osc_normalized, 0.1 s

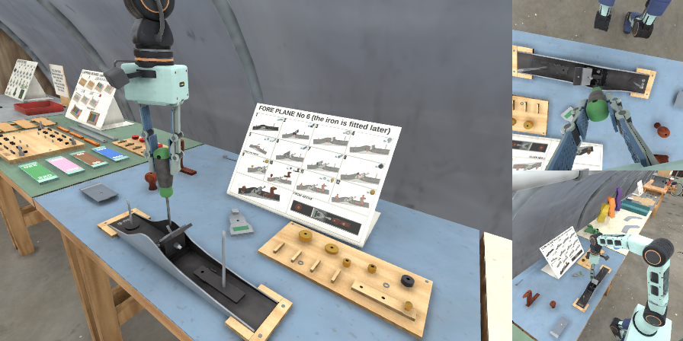R 471 -114 208, 0 1 -100, -43 90 0, 31. Base. Camera 166 -558 423, 74 53 -41, 60 -80 4

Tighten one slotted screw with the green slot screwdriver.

[0.000, -0.001, 0.021, 0.000, 0.000, 0.000, 0.68, 0.000, 0.000, 0.000]
